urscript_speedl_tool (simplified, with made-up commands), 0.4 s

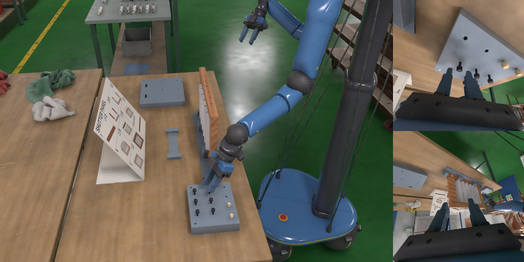R 232 640 1634, -45 68 -58, 79 0 -61, 45. L 27 901 904, -45 87 -22, 43 0 -90, 30. Base. Camera 982, -1 59 81, 100 2 0

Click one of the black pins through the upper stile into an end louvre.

right: speedl(in_tool([0.000, 0.000, 0.000, 0.00, 0.00, 0.00]), a=5)
right: rq_move(133)
left: speedl(in_tool([0.007, 0.000, 0.012, 0.00, 0.00, 0.00]), a=5)
left: rq_move(254)
set_base([0.000, 0.000, 0.000])
